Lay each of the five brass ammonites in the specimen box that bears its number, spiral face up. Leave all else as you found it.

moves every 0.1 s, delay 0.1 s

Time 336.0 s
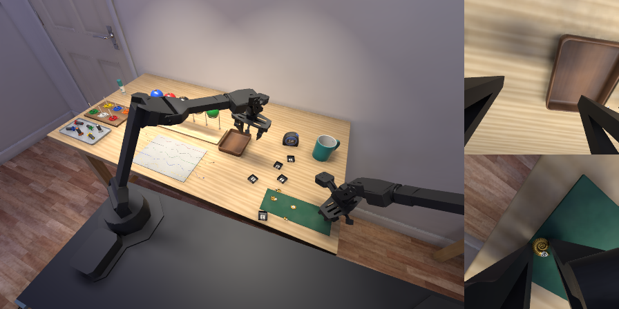C547 R587674336492600504411495455015 L518645414507599515408500540066

hold
R505500504501501500495
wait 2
R498484507503500501500
R490470511504499503500
R477463518505498504500
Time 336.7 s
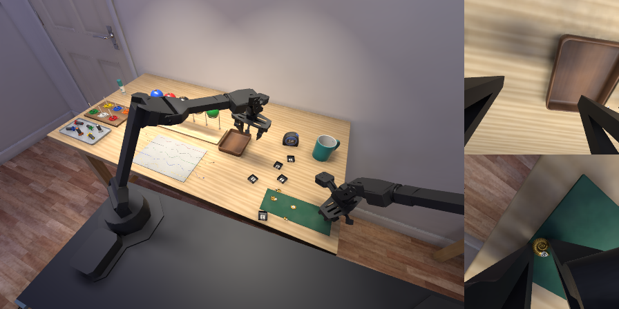C547 R587674336492600504411495455014 L518645414507599515408500540066

R462460527507496506500
R448463534510493507500
R440468539512492508500
R437475542513491509500
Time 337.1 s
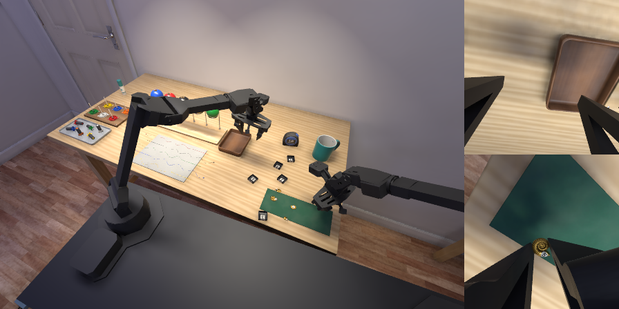C547 R577665343488599509413494451014 L518645414507599515408500540066

R437478544514491510500
R436481544515491510500
R436482543515491511500
R434483542515491511500
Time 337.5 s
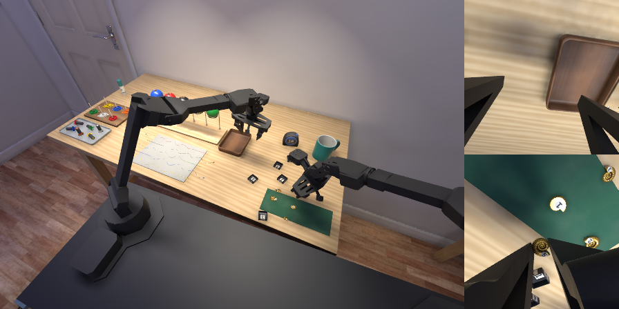C547 R559661356478596519418493443014 L518645414507599515408500540066

R433484542515491511500
R433486542515492510500
R435488541514492510500
R439490537512493509500
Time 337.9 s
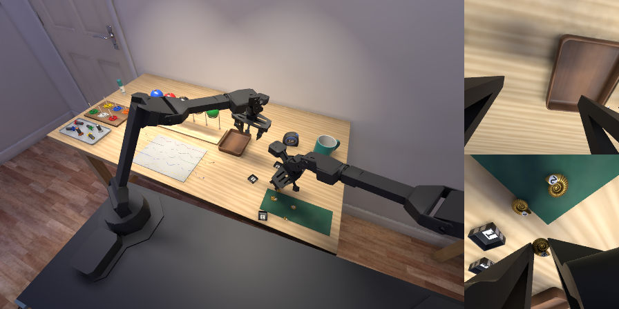C547 R540661368467590529424494435014 L518645414507599515408500540066

R446493533510493508500
R456495526508495506500
R466496519507496505500
R477493512
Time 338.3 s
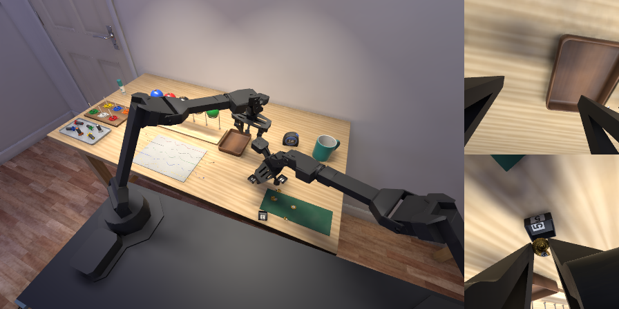C547 R525663377460585534429495430014 L518645414507599515408500540066

hold
hold
hold
R494486507
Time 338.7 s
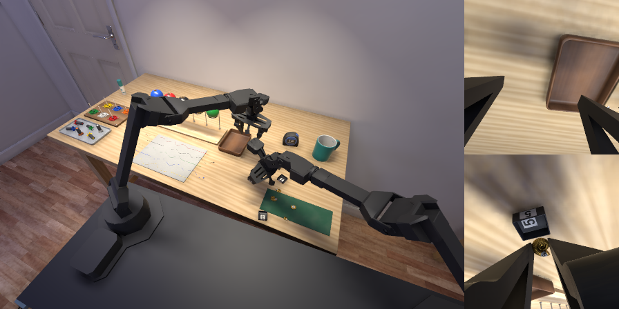C547 R522665379459584535429495429014 L518645414507599515408500540066

R496489510504500502500
R497493511
R498495512
R498494512
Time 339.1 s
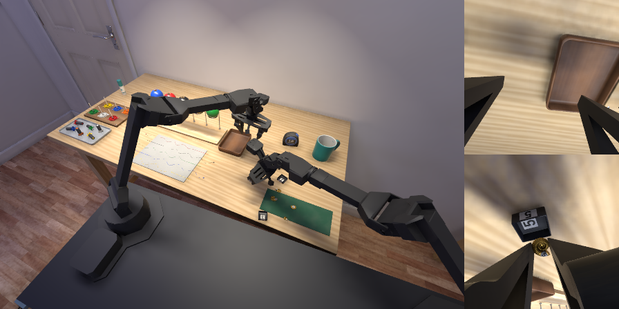C547 R522667379459584535430495429014 L518645414507599515408500540066

R499493512
R499491511504501502500
R500490511
R499488510
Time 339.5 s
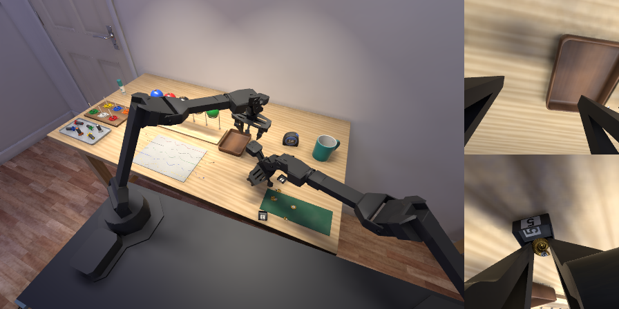C547 R522670380459584536430496429014 L518645414507599515408500540066

R499487509
R499486509
hold
R499483507
R498480506503501503500
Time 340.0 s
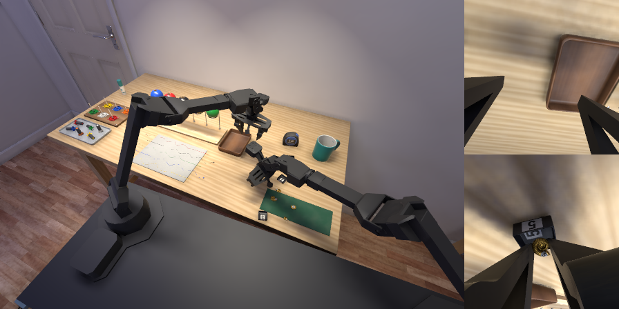C547 R522670381459584536430496429014 L518645414507599515408500540066

hold
R498479505
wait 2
R498479505503501503510
R498479505503501503504
hold
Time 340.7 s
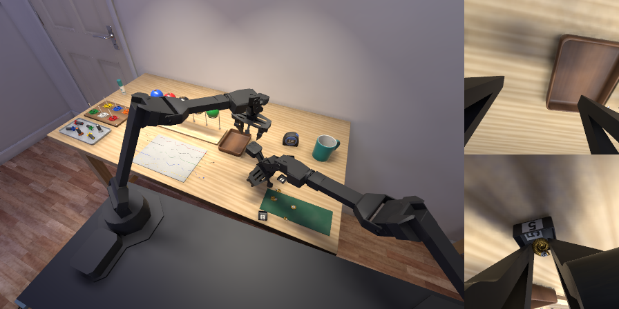C547 R522671381459584536430496429022 L518645414507599515408500540066

R498478505
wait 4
R498467503503500503500 L505491512
R499457499503499503500 L507491522
R503447489502494500500 L508491529
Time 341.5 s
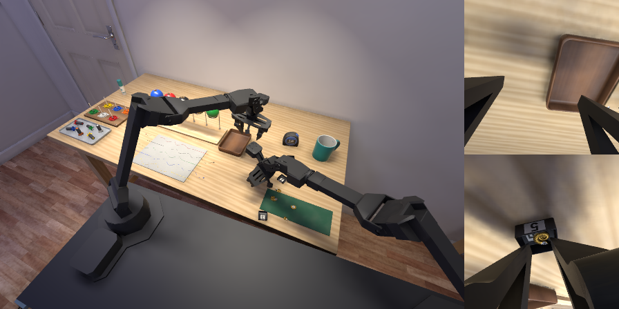C547 R522671381459584536429496429018 L518645414507599515409500540066

R507440479502489497504 L507491531502500498500
R512445469500485494500 L505490524
R515455463499483492500
R516464461498482491500 L504489508
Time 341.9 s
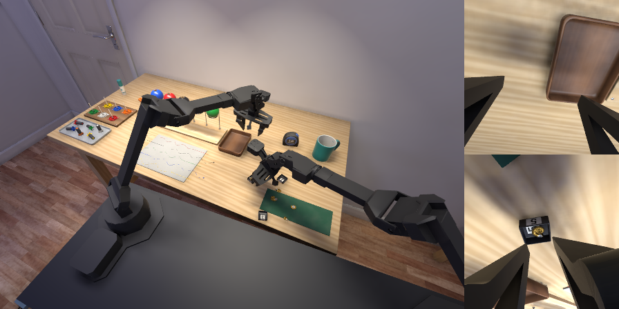C547 R525663375461587531436498423022 L520646421507599515409500541066

R516470461498482490500
R515474462497482490500
R515477463497482490500
R515479463497482490500
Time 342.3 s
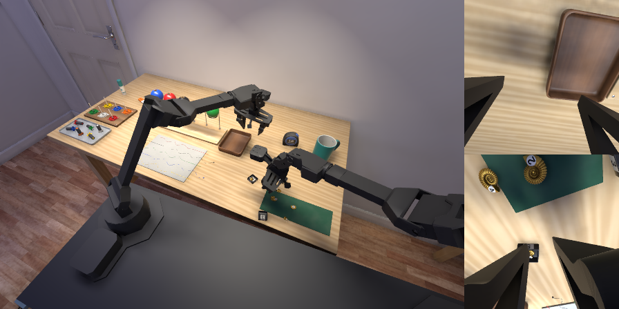C547 R532660363468593518452501412022 L520646422507599515409500541066

R516481463498481490500
R517483462498481490500
R518486461497481490500
R519489461497483490500
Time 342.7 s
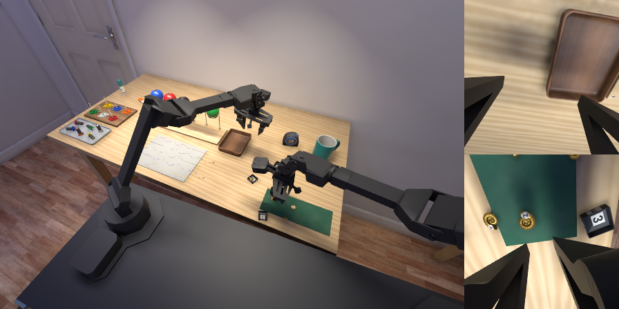C547 R539660349481598505473500404022 L520646422507599515409500541066

R518493463498485491500
R513496471499487494500
R507497480500490496500
R502494489
